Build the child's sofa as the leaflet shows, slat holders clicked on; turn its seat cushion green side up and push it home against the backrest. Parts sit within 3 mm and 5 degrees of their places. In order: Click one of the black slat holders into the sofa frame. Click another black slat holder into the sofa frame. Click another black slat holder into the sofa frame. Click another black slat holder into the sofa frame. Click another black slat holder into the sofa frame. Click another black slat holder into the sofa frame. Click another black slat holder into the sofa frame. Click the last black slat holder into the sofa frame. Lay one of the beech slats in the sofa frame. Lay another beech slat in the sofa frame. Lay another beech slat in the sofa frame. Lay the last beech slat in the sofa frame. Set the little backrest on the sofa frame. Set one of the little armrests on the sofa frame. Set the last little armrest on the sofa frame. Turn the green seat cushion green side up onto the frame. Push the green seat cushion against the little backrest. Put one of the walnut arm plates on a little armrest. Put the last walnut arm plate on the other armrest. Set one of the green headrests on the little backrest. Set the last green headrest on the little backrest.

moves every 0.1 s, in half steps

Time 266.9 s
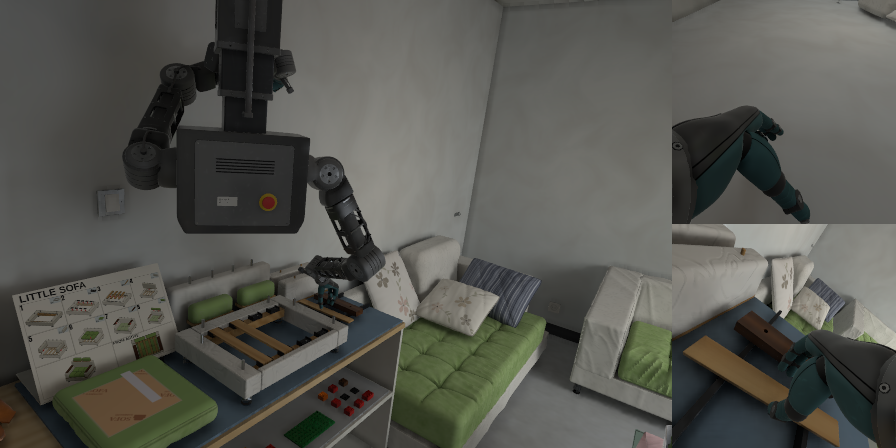C514 R508698685500600500559500581046t515517624i524577625m506578626r490540566e536617590 L433488690432555548460527412096t515512623i521394624m504394625r487393622e379491604

hold
hold
R496512494
R493522489
R493528489
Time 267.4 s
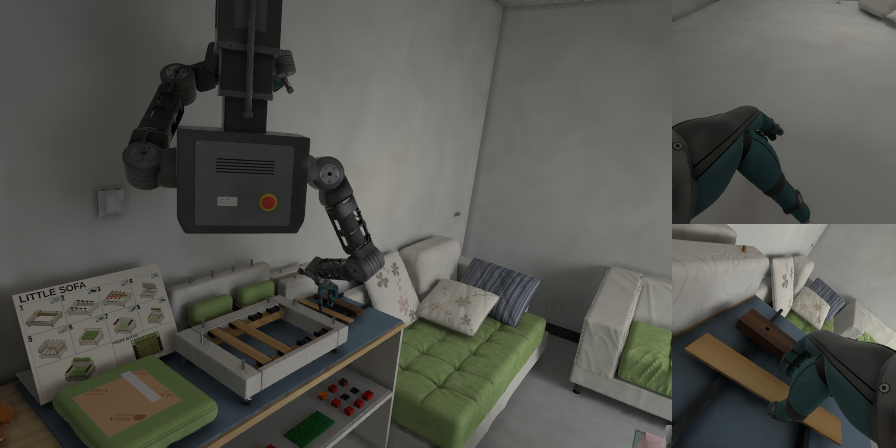C514 R507700684500600500559500581046t515517624i524577625m506578626r490540566e535617590 L433488690432555548460527412096t515512623i521394624m504394625r487393622e379491604

R496522494
R496512494
R493506489
R495508492
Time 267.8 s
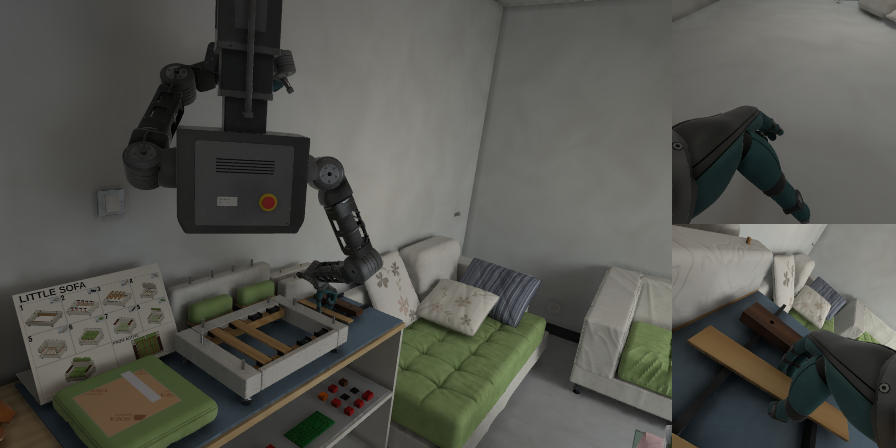C514 R506703683500600500559500581046t515517624i524578625m506578626r490540566e533618589 L433488690432555548460527412096t515512623i521394624m504394625r487393622e379491604

R500512500
hold
hold
R500500500
Rt500505500i500490500m500494500
